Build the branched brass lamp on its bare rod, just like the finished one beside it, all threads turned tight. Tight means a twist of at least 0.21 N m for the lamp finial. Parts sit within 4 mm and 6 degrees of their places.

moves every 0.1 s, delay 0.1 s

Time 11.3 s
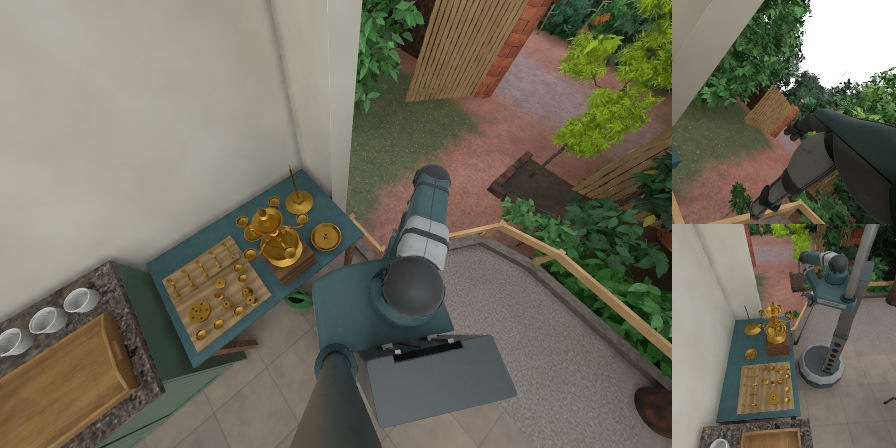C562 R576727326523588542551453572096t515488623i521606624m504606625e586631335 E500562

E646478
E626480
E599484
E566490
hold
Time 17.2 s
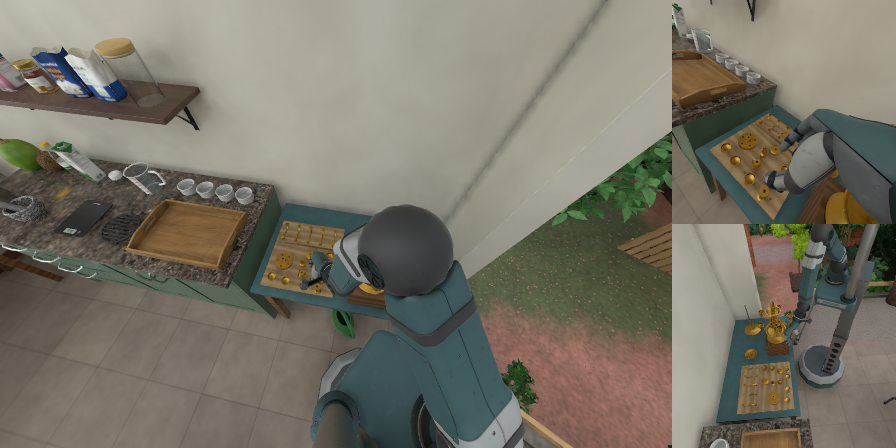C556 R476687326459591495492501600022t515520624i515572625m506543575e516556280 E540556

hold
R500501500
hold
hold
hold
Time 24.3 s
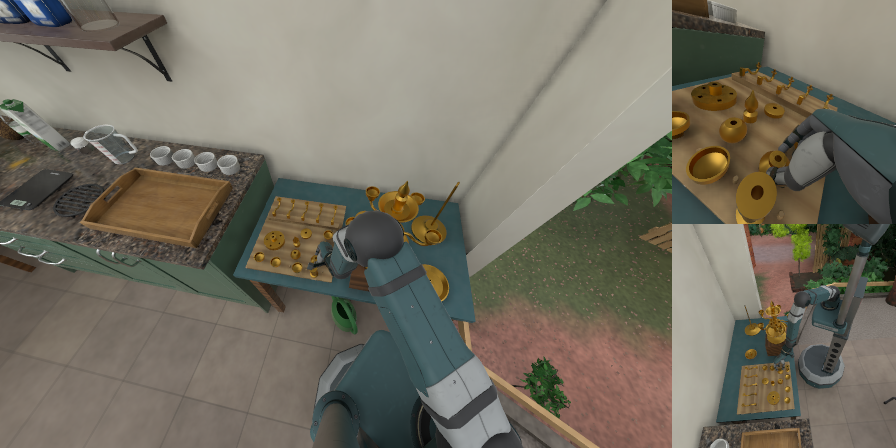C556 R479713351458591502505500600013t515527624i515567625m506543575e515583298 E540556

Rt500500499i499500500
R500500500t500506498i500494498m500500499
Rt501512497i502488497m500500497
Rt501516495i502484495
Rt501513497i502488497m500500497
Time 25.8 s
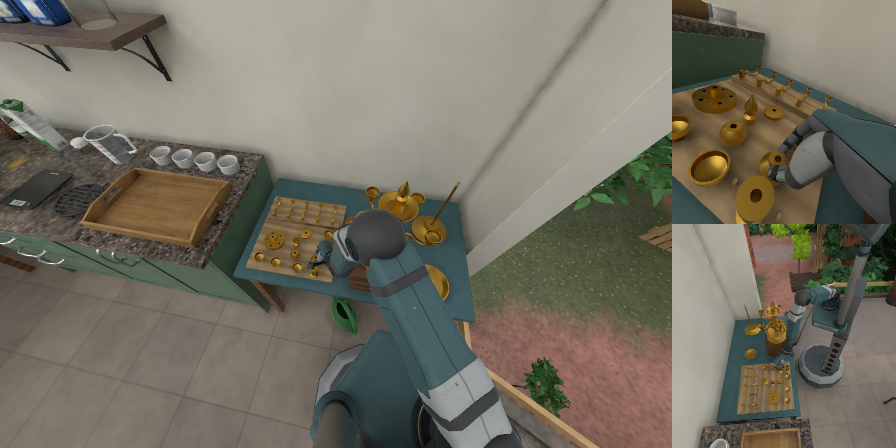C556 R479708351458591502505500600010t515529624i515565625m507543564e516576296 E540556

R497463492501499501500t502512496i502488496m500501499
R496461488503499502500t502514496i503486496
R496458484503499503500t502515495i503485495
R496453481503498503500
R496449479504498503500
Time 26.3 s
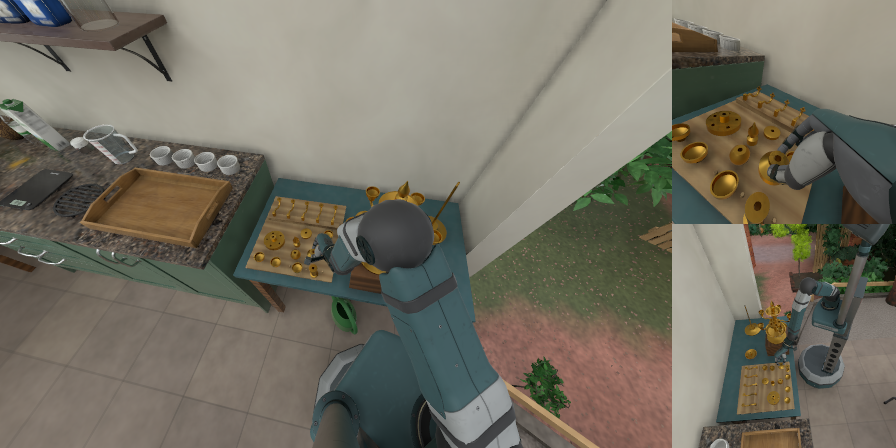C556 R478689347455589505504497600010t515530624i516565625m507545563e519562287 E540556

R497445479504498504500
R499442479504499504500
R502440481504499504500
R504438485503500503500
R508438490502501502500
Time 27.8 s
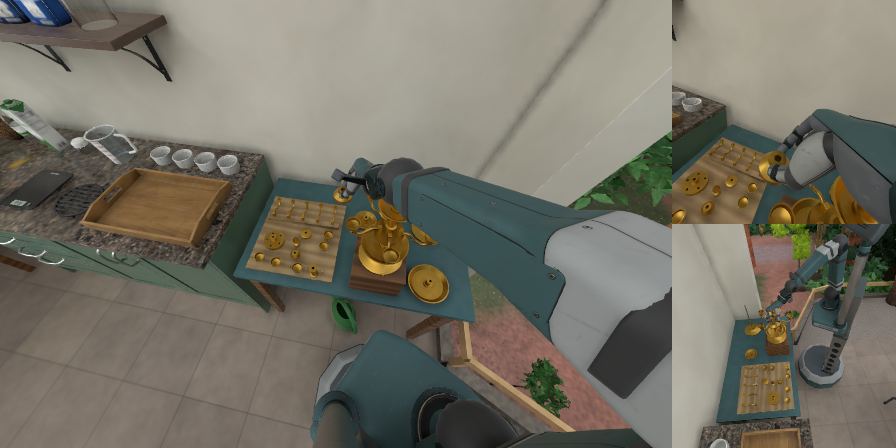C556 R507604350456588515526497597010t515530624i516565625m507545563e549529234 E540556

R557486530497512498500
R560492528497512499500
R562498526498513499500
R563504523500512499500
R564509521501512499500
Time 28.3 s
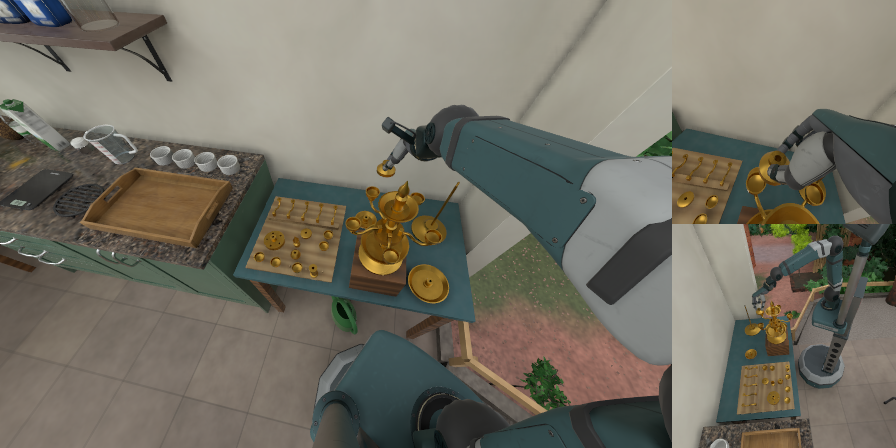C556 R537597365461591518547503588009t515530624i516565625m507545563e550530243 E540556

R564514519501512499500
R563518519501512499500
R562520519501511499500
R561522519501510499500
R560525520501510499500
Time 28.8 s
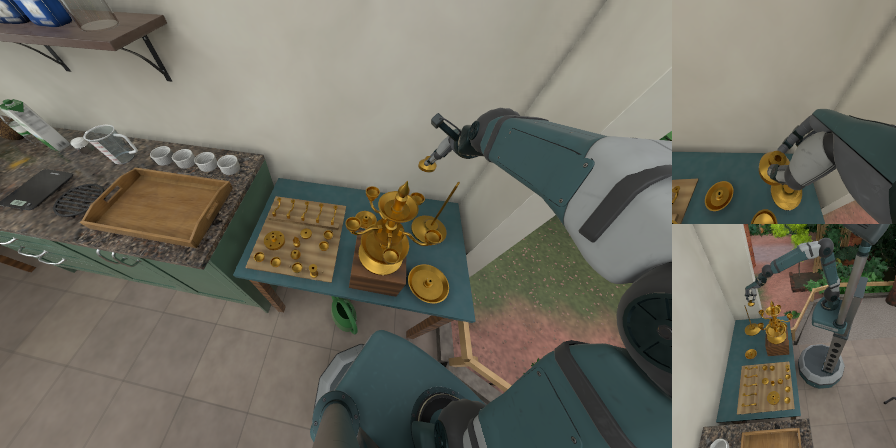C556 R572606376467591527566501575009t515530624i516565625m507545563e557534257 E540556

R559526520501509499500
R557529521501508499500
R554532521501508499500
R546533518501506500500
R535533514500504500500
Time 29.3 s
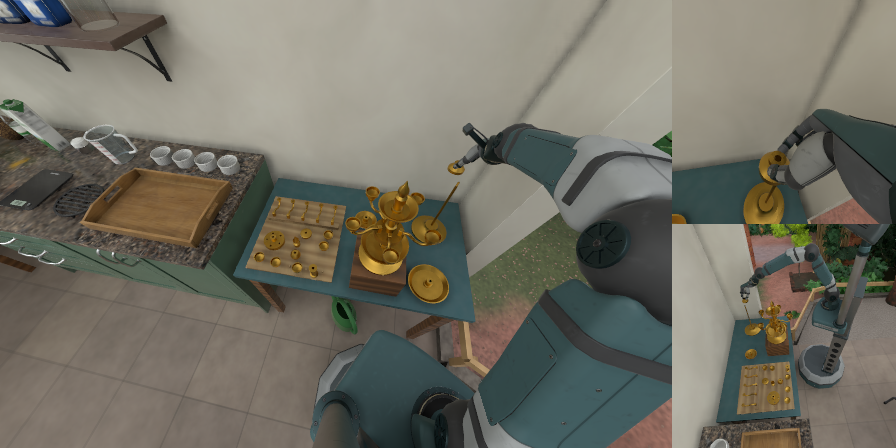C556 R601620388472591532576500565009t515530624i516565625m507545563e568544273 E540556

R523529509500503499500
R512521504
R504512500
R501505499
hold
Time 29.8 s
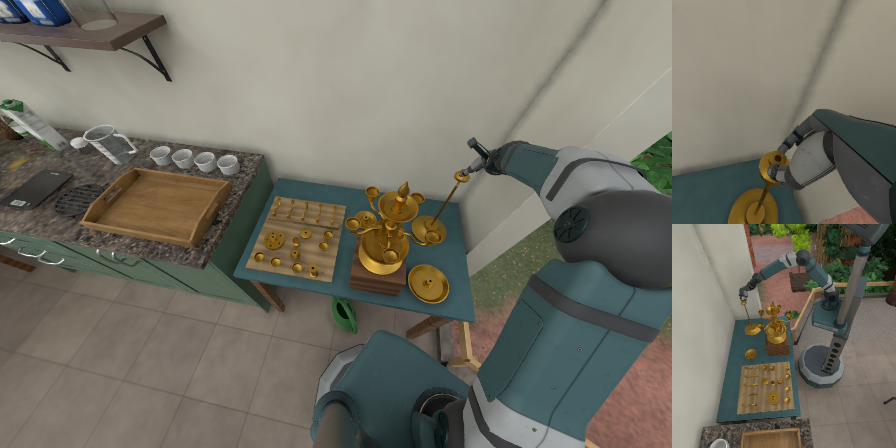C556 R609631391474591533578500562009t515530624i516565625m507545563e572549278 E540556

hold
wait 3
R500499500500500500500
hold
hold
R500502498501501500500t503515496
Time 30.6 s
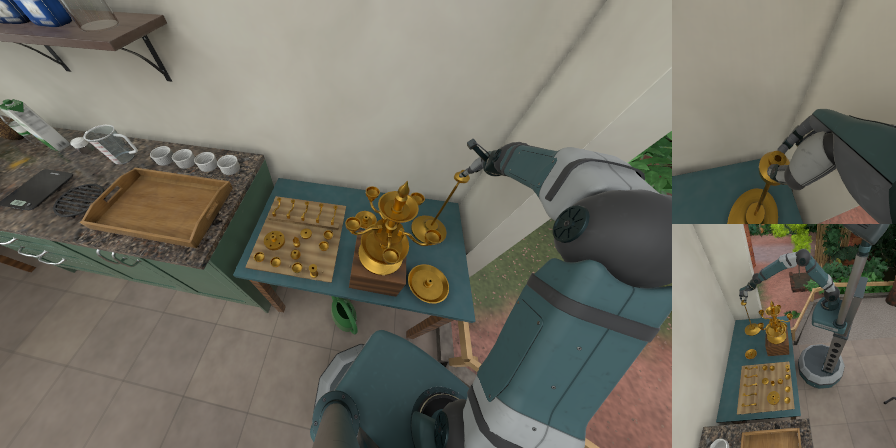C556 R609632391474591533578500562009t515530624i516565625m507545563e572549279 E540556

R500506497503502501500
R501510496503502501500
R501513497502501500500
R501515498501501500500
R500515499
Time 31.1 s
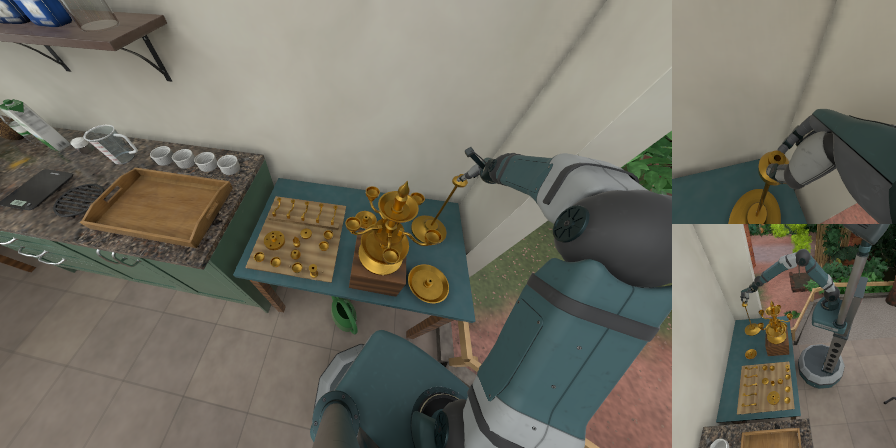C556 R609637390474589537580498560009t517530624i516565625m507545563e572549279 E540556

R500518499
R500522500
R500530500
R500539500t500515495
R500545499
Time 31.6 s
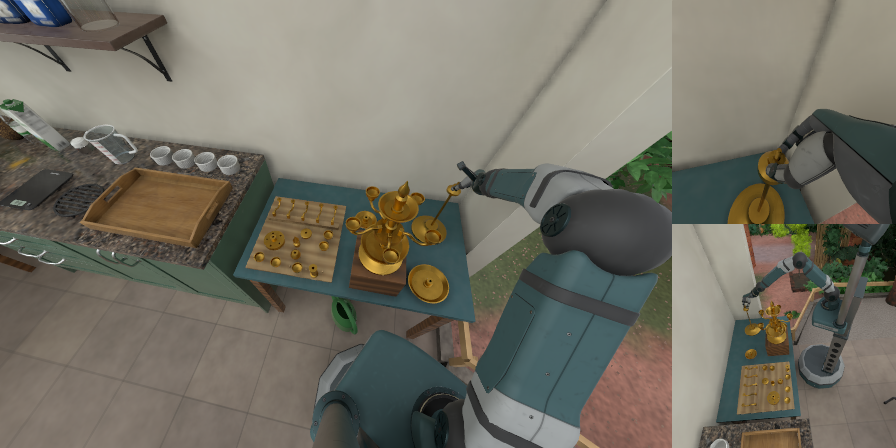C556 R609650390474589537580498560010t518530624i516565625m507545563e574554283 E540556

R500547499
R500549499
R501549499
R501548499
R500548499
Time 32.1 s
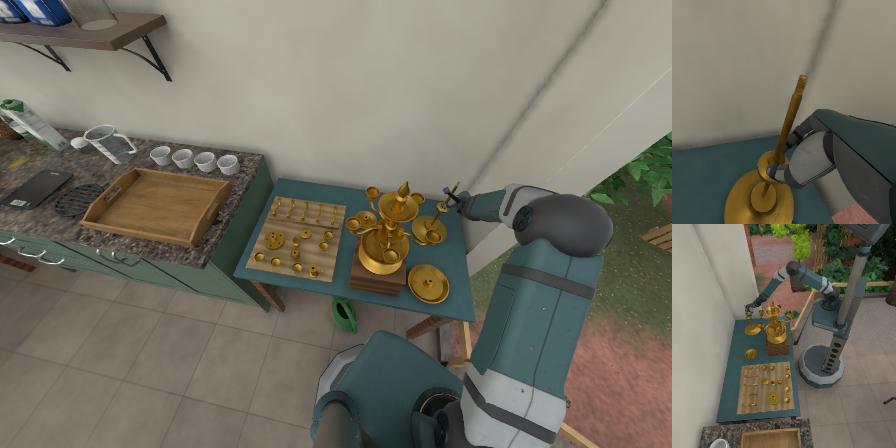C556 R610676390474589537580498560009t517530624i516565625m507545563e578567293 E540556

R500548499
R500545500t499514496
R500537499
R500529499
R501520499
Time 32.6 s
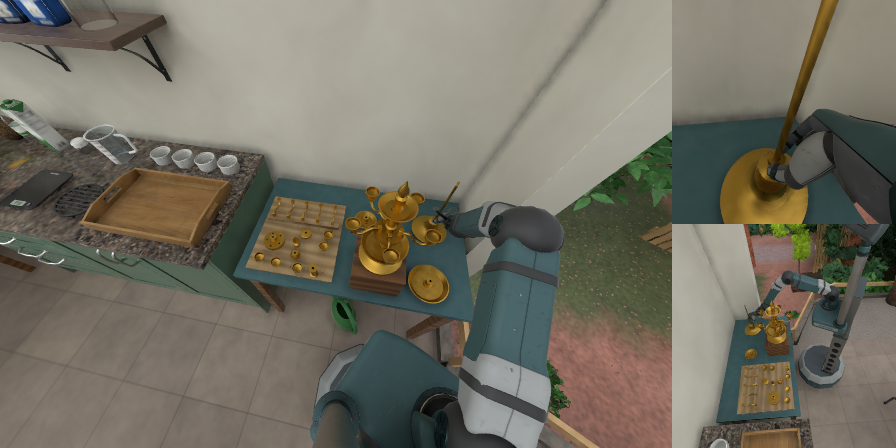C556 R609701390474589537580498560009t516530624i516565625m507545563e582586302 E540556

R501512499
R500504500
hold
R500500499
hold
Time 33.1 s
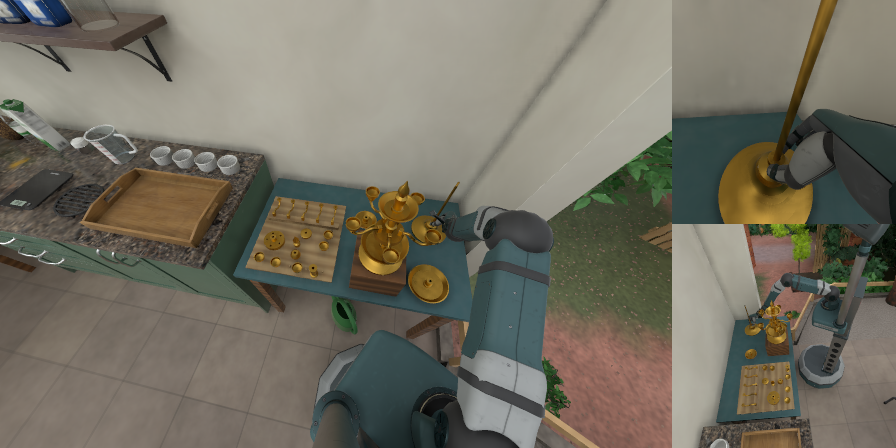C556 R609704390474589537580498560010t516530624i516565625m507545563e582588303 E540556

R500501500500500500500t500511497i501489497
Rt500504499i500496499
Rt500499500i500501500
Rt500497500i500503500
Rt499495500i500505500
Rt499491500i500509500m500499505
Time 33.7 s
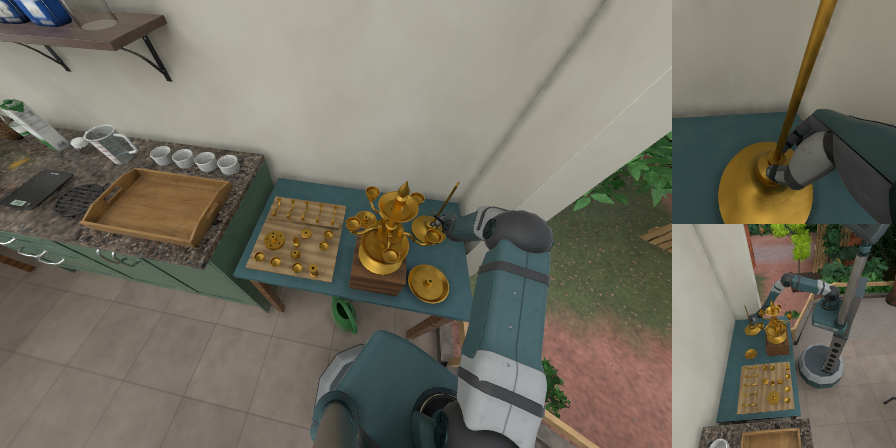C556 R609705390474589537580498560012t517528624i516566625m507545563e582589303 E540556

Ri499507500m500498507
R500499500i499503500m500498507
Rt500499500m500500506
hold
Rm500501503
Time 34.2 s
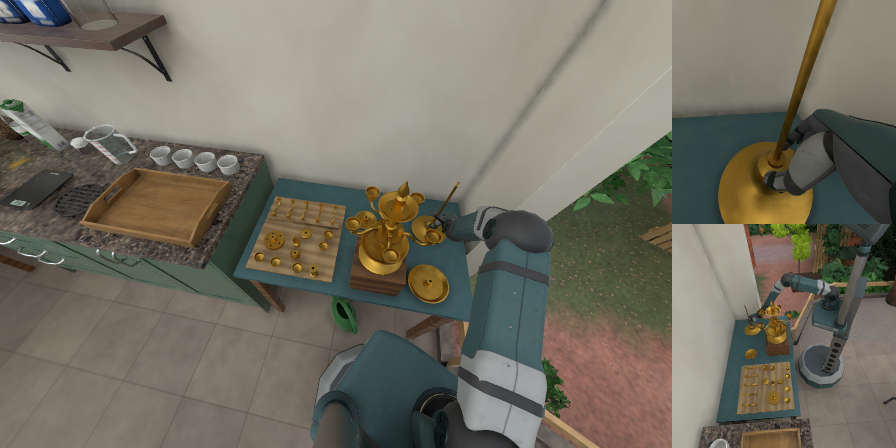C556 R609705390474589537580498560024t515520624i515574625m507543572e582588303 E540556

hold
hold
R501495498
R503489495
R506481492500501500500
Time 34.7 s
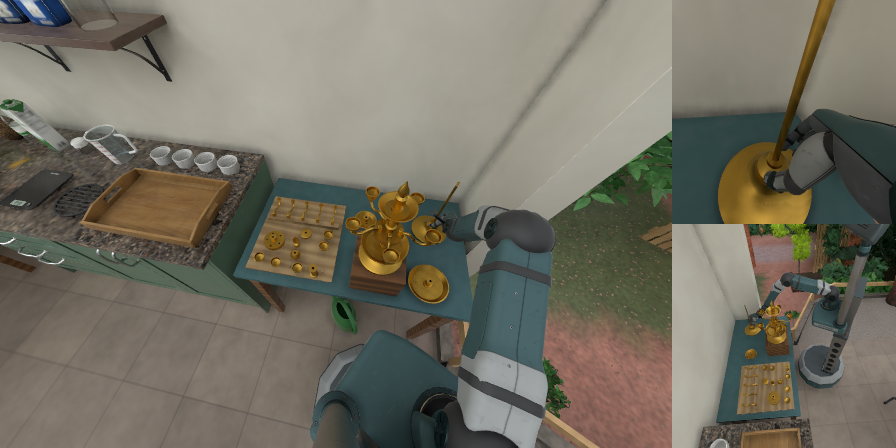C556 R610703389474589537580498560023t516520624i515574625m507543574e582588302 E540556

R507478489500502500500
R507481481500502500500
R504488472500503500500
R500496460500503501500
R495501449499503501500
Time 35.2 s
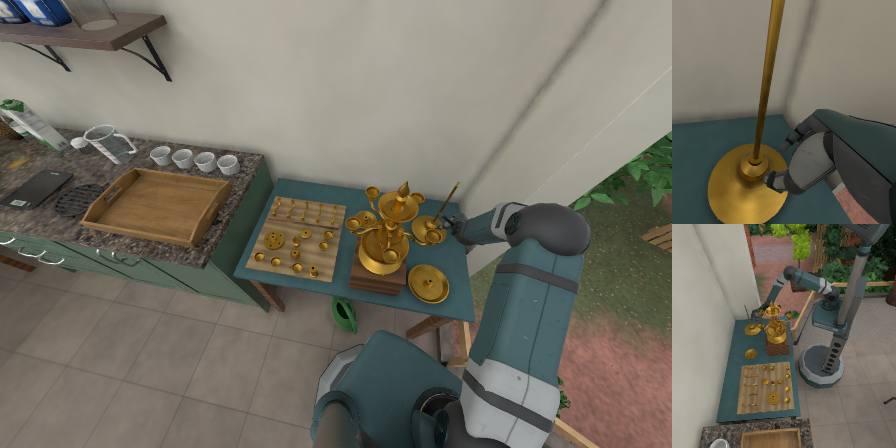C556 R612694376476589539583498556023t516520624i515574625m507543574e583574296 E540556

R489505443499503500500
R482507441499502500500
R477508442499501501500
R474509444499501501500
R474510446
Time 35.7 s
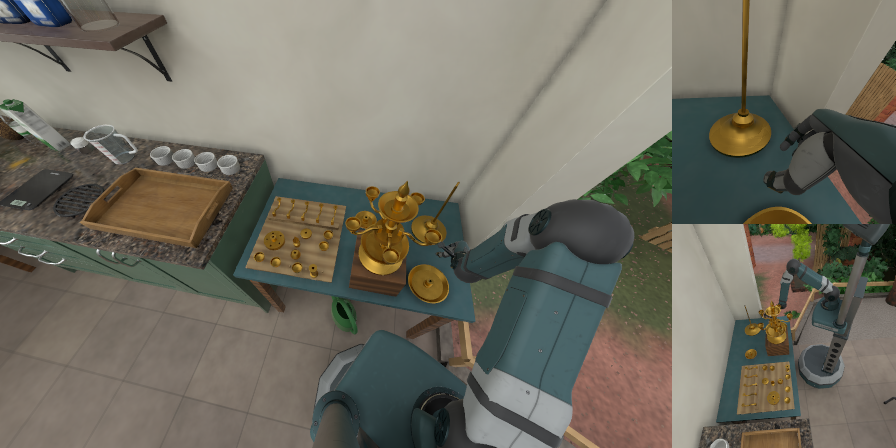C556 R602698345477589539585499553023t516520624i515574625m507543574e583566290 E540556

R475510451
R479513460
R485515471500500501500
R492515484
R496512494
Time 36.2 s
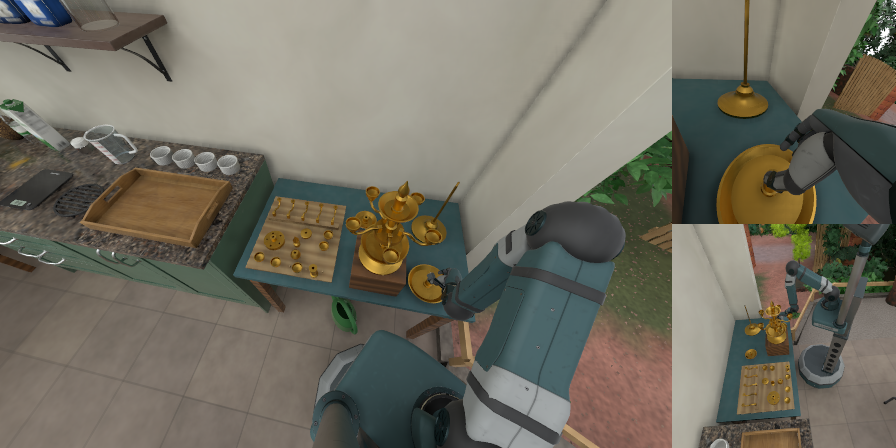C556 R593704325477589539585499552023t516520624i515574625m507543574e585571293 E540556

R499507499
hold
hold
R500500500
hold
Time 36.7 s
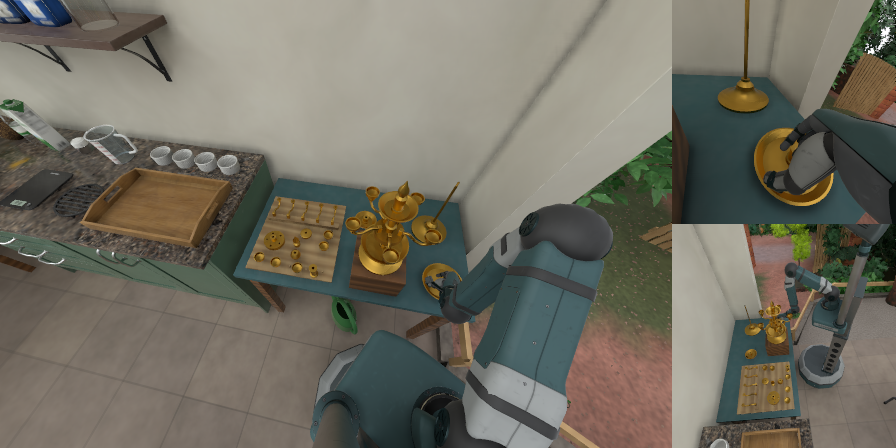C556 R592706325477589539585500552023t516520624i515574625m507543574e585573294 E540556

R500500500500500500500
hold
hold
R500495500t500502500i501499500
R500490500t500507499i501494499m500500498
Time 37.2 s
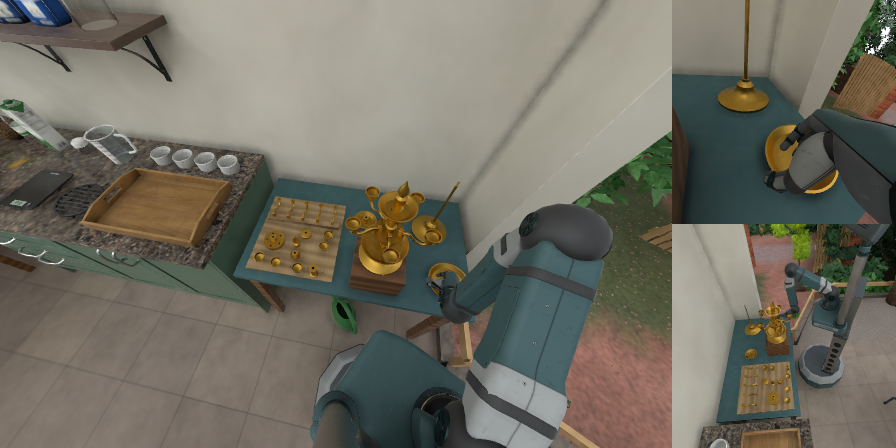C556 R592706325476589539585500552023t516520624i515574625m507543574e585573294 E540556

R501486500t500502500i500498500m499500500
R502484499499501500500t500507499i500494499m500500498
R506490497498502501500t499496501i499503501m500500501
R511498496499503501500
R519504500500504500500m500500502
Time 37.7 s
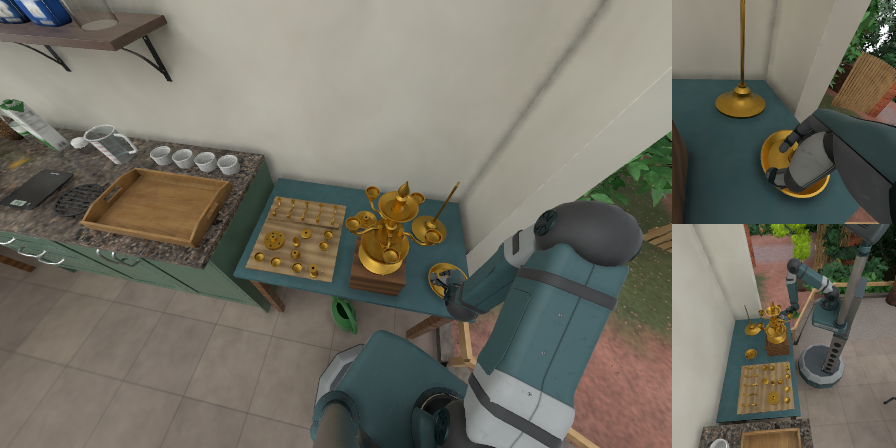C556 R595700324477589538587501550020t515523624i515572625m507543573e585566289 E540556

R525507504500505500500t500498500
R526509506501505500500
R522510505501504499500
R514510503
R506509501500501500500
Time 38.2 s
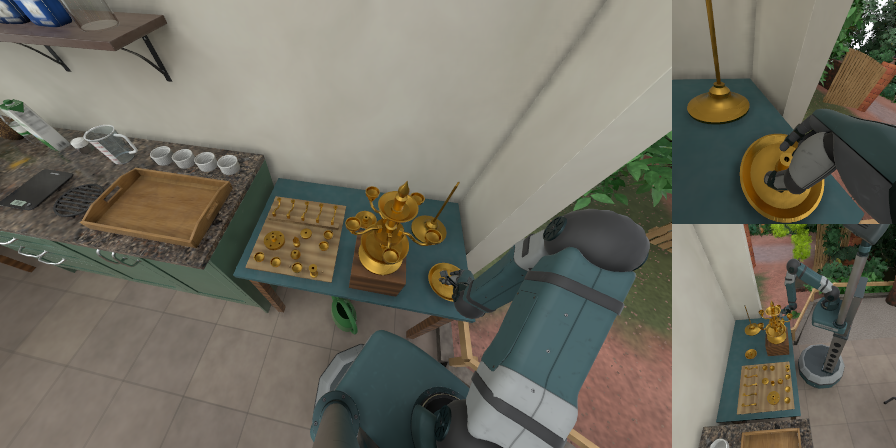C556 R606705327480589541590500543023t515521624i515573625m506543574e591571289 E540556

hold
hold
R500500499
hold
hold
hold
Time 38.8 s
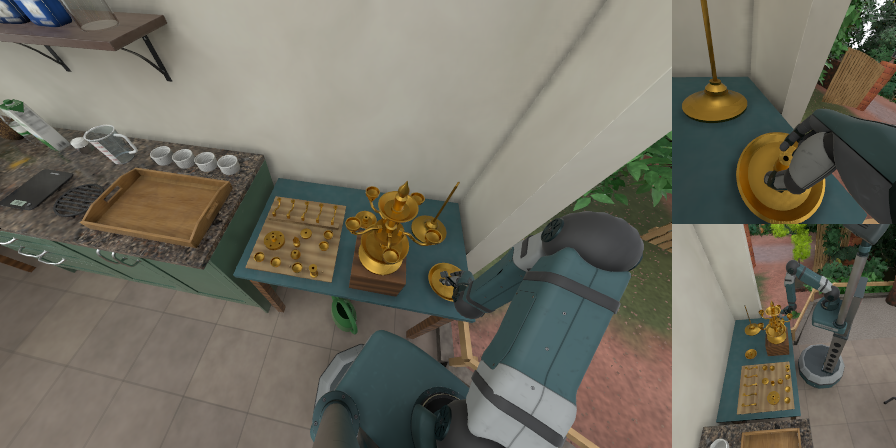C556 R606706327480589541590500543023t515521624i515573625m506543574e592573290 E540556

hold
R500495500
R501488500
R501481500
R503477500500501500500
R508484501
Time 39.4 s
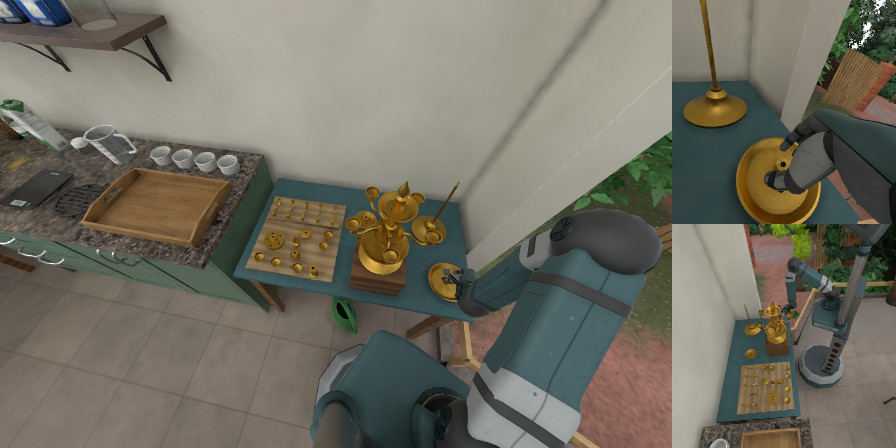C556 R607699327481589541591500542023t515521624i515573625m506543574e590565286 E540556

R512496501500502500500
R513511501500503500500
R511522501
R506521500500501500500
R502515500
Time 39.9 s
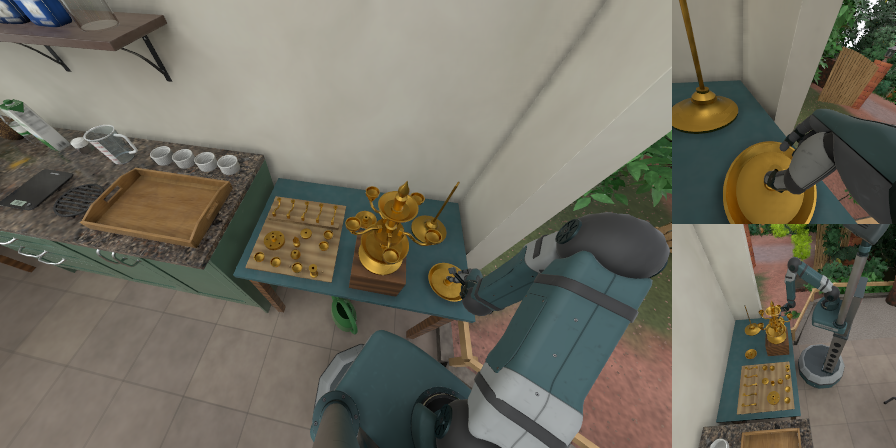C556 R612704327482589541592500540023t515521624i515573625m506543574e593569286 E540556

R501507499
R501502499
hold
hold
R500500500
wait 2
R500503499t500503500i500497500
R500508499t501508499i501493499m500500498
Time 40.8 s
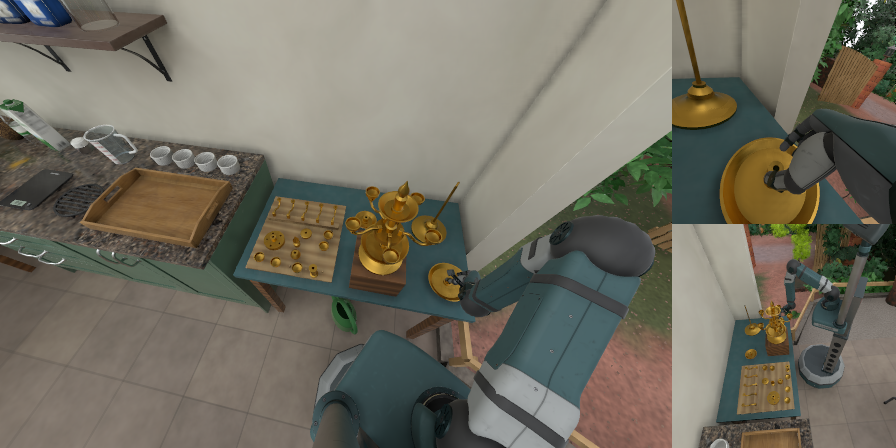C556 R613706327482589542592500539023t515521624i515573625m506543574e595573288 E540556

R501513499t500503500i500498500m499500500
R501516499t500499500i500501500
R500515499m500500501
R500510499
R501505500
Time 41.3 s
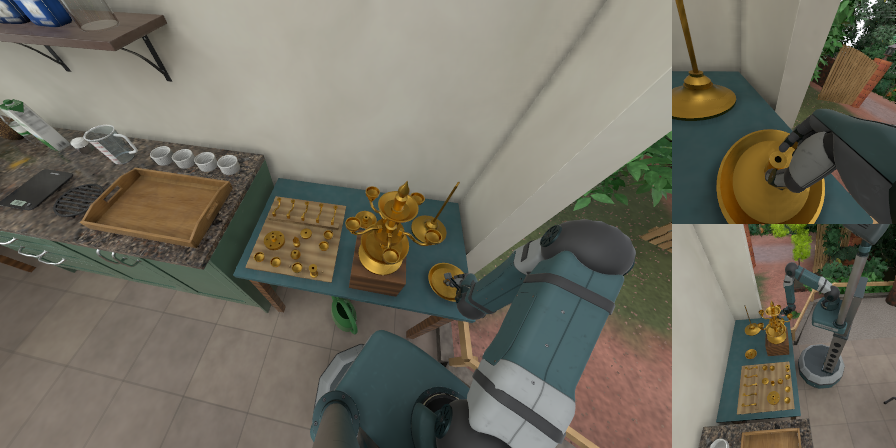C556 R613713327482589541592500539019t515523624i515571625m506543574e597579290 E540556

hold
hold
hold
Rt500505500i500496500
hold
Rt500505500i500496500
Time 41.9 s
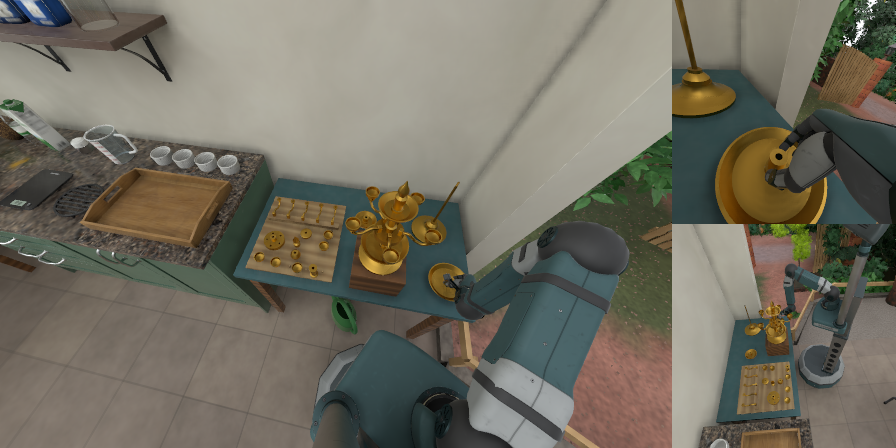C556 R613714327482589541592500539017t515525624i515570625m506543574e597581291 E540556

Rt500504500i500495500
Rt500499500
Ri500495500
Rt500504499i500497499
Rt501512497i501491497m500500498
Rt501515496i502488496m500500497
R499499500m500500497
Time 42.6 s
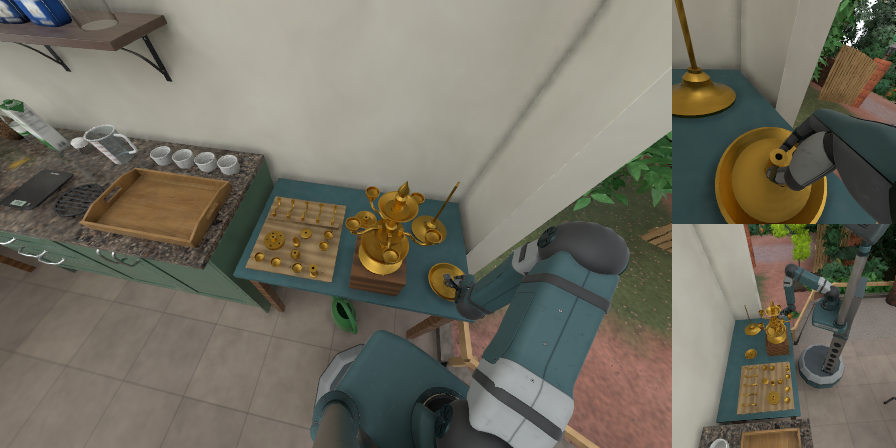C556 R613714327482589541592500539011t515528624i515564625m506543572e597581291 E540556

Rm500500497
Ri502487496m500500497
Rt501513497m500500497
Rt501514497m500500497
Rt501514496m500500497
Ri502486496m500500497
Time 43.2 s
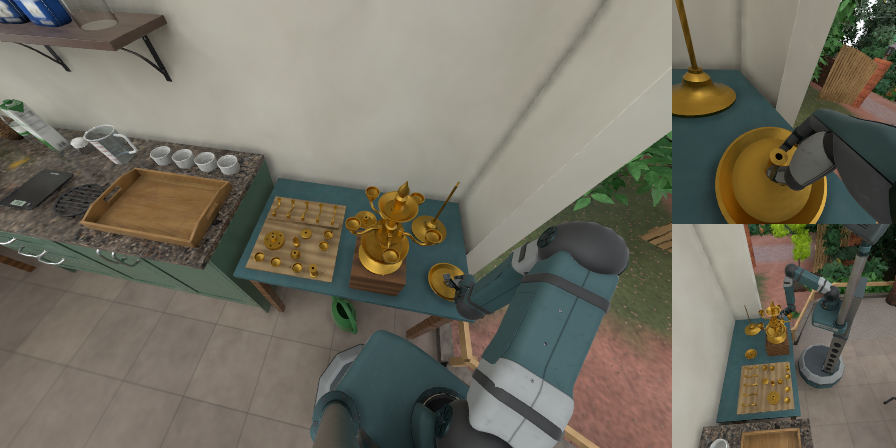C556 R613714327482589541592500539010t515529624i516564625m507544567e597581291 E540556

hold
Rt501514496m500500497
hold
R500499500
Rm500501499
hold
R500498500
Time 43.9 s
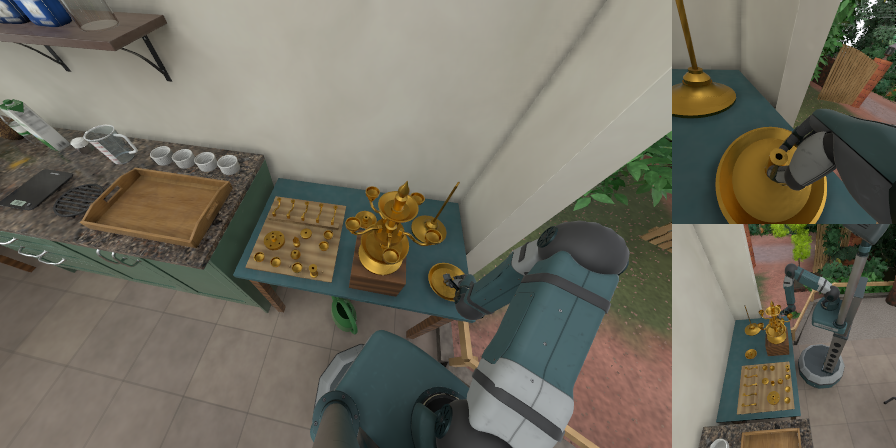C556 R613714327482589541592500539010t515529624i516564625m507544563e597581291 E540556

R500493500
R500486500
R500473500501500500500t503516495i502484494
R500459502t504517495i502483494
R500448508500499500500t504518495i503482494
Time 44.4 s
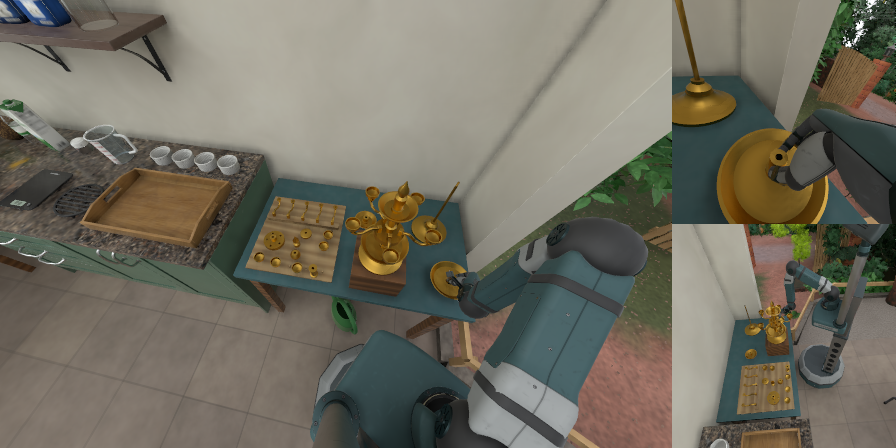C556 R613706327482589542592500539010t513529624i515564625m507545563e595575289 E540556

R500441515500498500500t504518495
R500439521500497500500
R499440526500496500500
R500441529500496500500
R500442531500496500500
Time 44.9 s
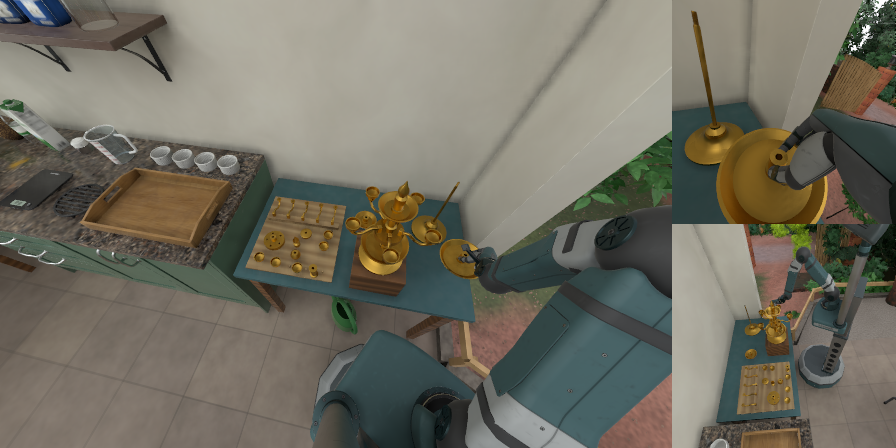C556 R613675337480589541590500543010t514529624i516564625m507545563e582550274 E540556

R501443532500497500500
R501444533501497500500
R500445535501497500500
R500447538501496500500
R499450542501496500500
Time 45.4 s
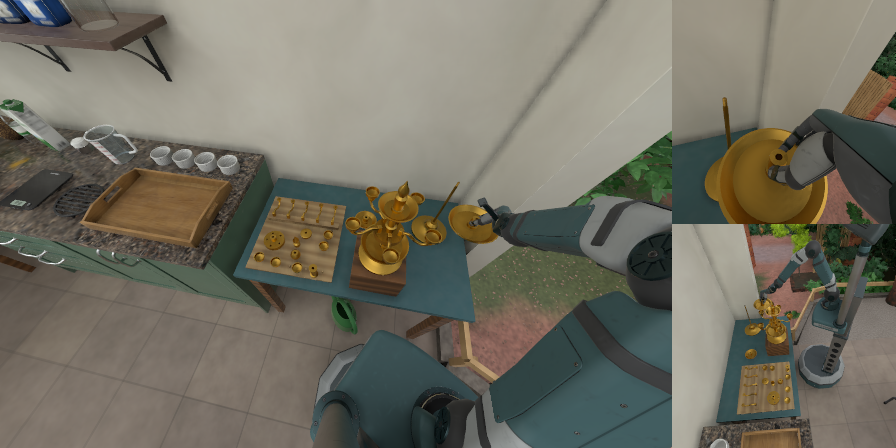C556 R614646355478589540587500549010t514529624i516564625m507545563e571539263 E540556

R497455546501496500500
R494464551500495500500
R492474552500494500500t505518495
R491486547500495500500
R491497538500496500500
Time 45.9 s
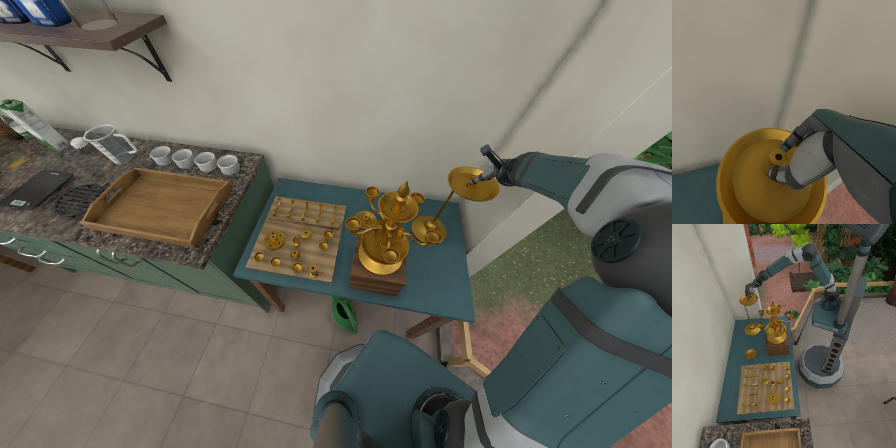C556 R611627381474589537582500557010t514529624i516564625m507545563e570542269 E540556

R494504522
R498507509501499500500
R499504502
hold
hold
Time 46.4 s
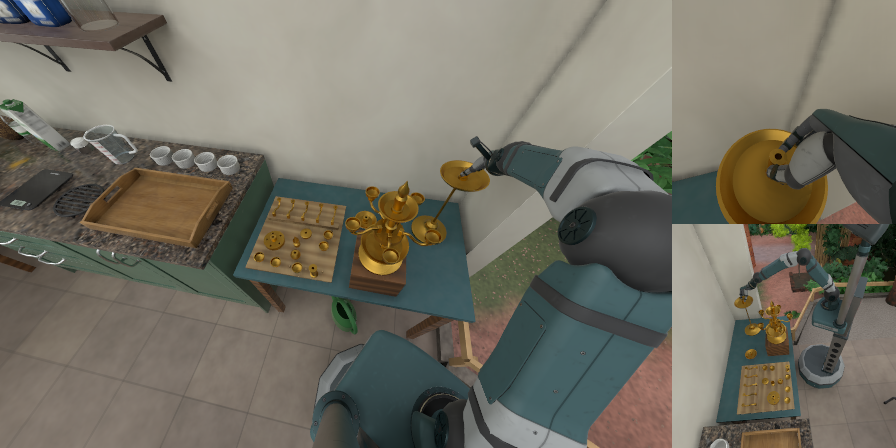C556 R609630390473589536580501559010t515529624i516564625m507545563e571548277 E540556

hold
hold
hold
hold
hold
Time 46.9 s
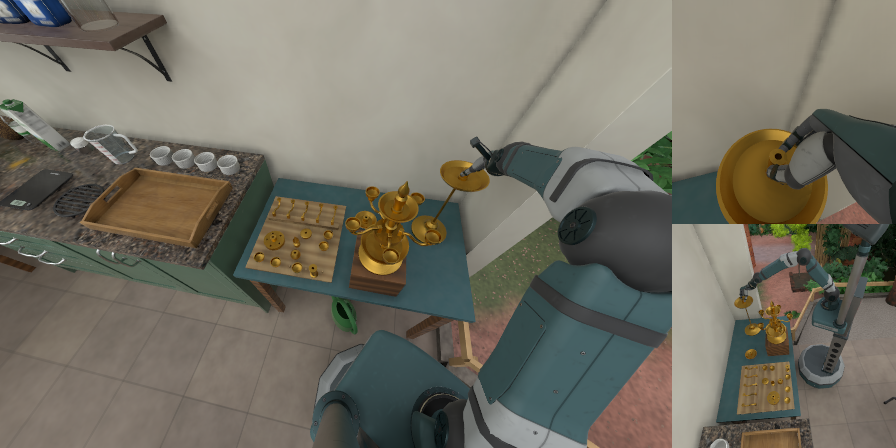C556 R609630390473589536580500559010t515529624i516564625m507545563e571548277 E540556

R500501499501499499500
R500506498
R500511498501500499500
R500513498
R500513499
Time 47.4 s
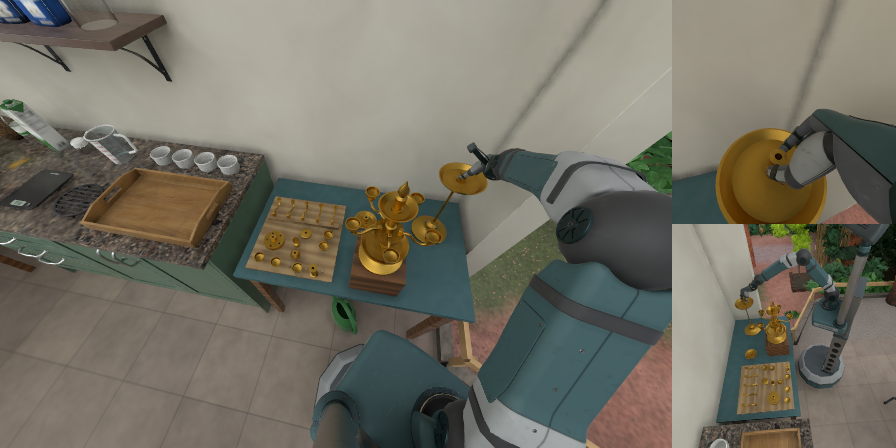C556 R609634390474589537580499560010t515529624i516564625m507545563e572548278 E540556

R500514499
R500519499
R500525499
R501533499
R501542499
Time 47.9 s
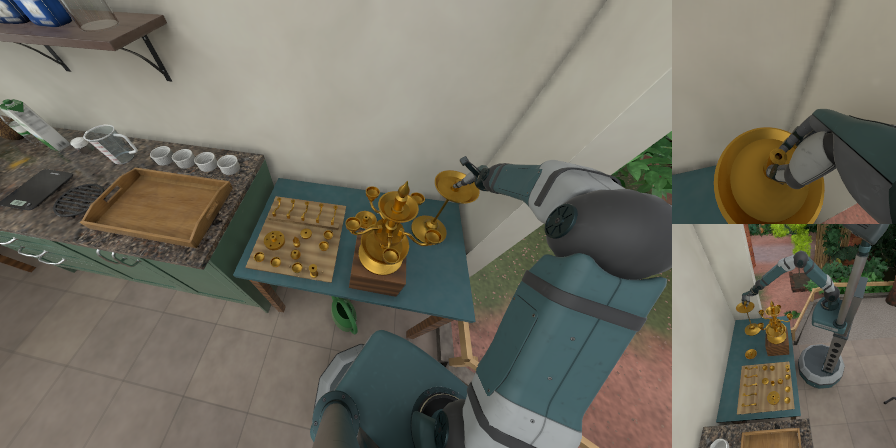C556 R610646390474589537580498560010t516529624i516564625m507545563e573552282 E540556

R501547499
R501548499
R500548499
R500548499t501519494
R501547499
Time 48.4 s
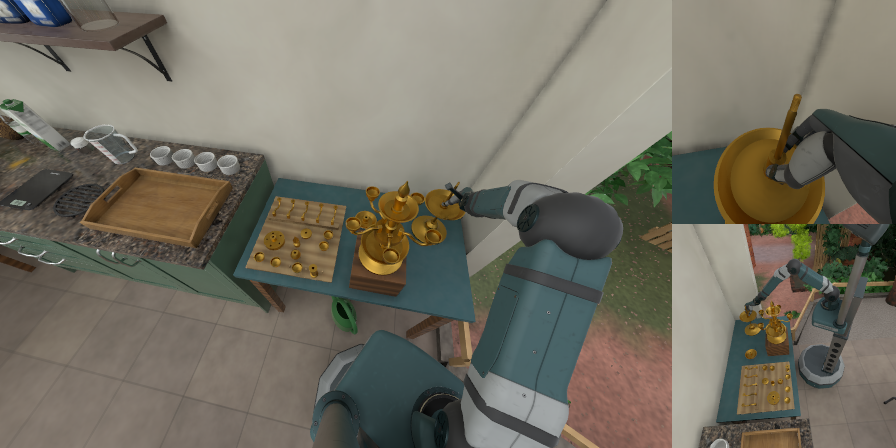C556 R609672390474589537580499560010t517529625i516563625m507545563e577564291 E540556

R501544499
R501537499
R501529499
R501519498
R501510499
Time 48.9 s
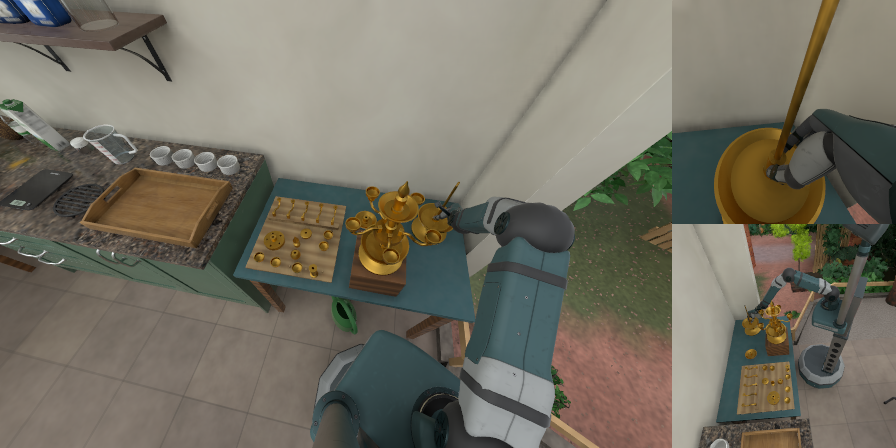C556 R610694390474589537580498560010t516529625i516563625m507545563e581580299 E540556

R501504499
hold
hold
R500499499t501514496i501487496
Rt500505499i500496499
R500499499500500500500t500499500i500501500
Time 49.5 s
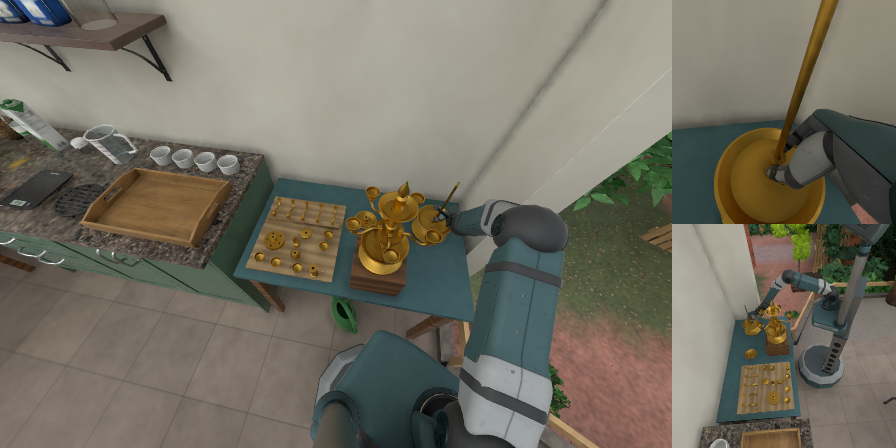C556 R610696390474589537580498560010t516529625i515563625m507545563e581582300 E540556

Rt500497500i501503500
Rt500495500i500505500
Rt500491500i500510500m500499505
Rt500493500i500508500m500498507
Rt500496500i500504500m500499509
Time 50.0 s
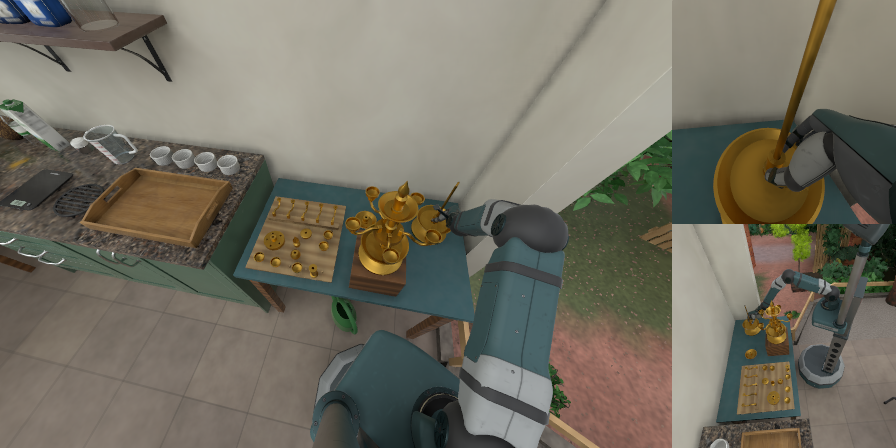C556 R610695390474589537580498560019t516523625i515569625m507544564e581582300 E540556

hold
Rt500501500m500501504
hold
Rm500500502
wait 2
R501495498t500492500i500508500
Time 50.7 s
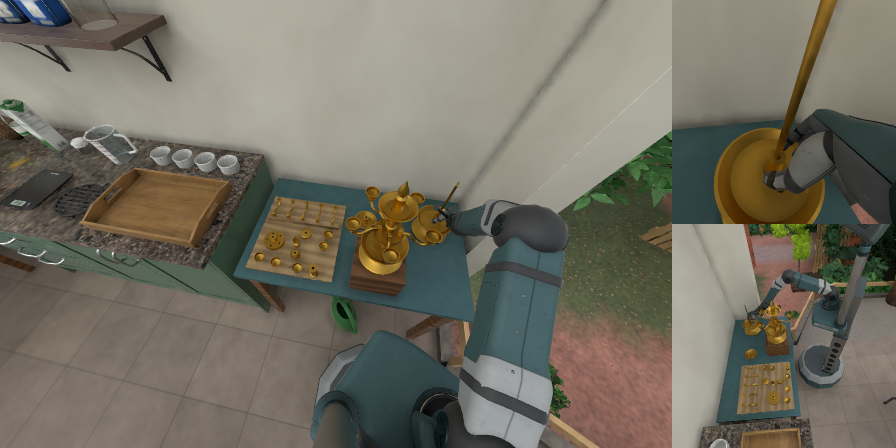C556 R610695390474589537580498560023t516520625i515574625m507543574e581581300 E540556

R503489496
R505480492500501500500
R507472487500502500500
R502464482
R495458479500501501500
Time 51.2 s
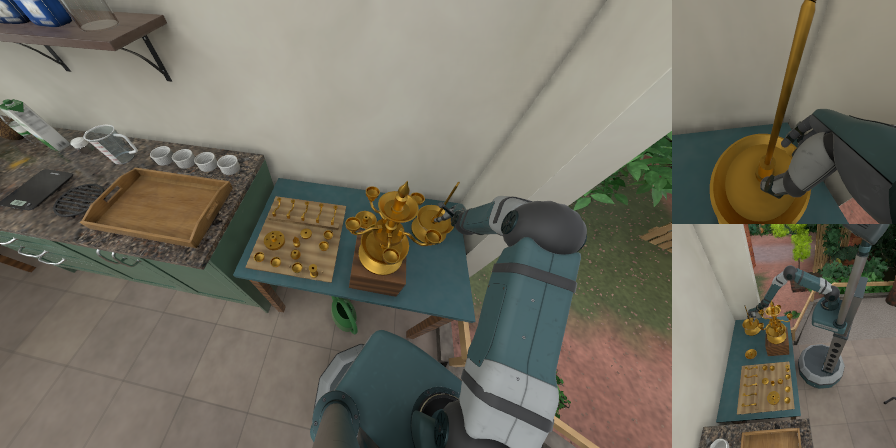C556 R611687387475589538581498559035t515513625i515581625m507543574e581574296 E540556

R486454479
R478451479499499501500
R473451482499497501500
R472454485499496500500
R474461489499496500500
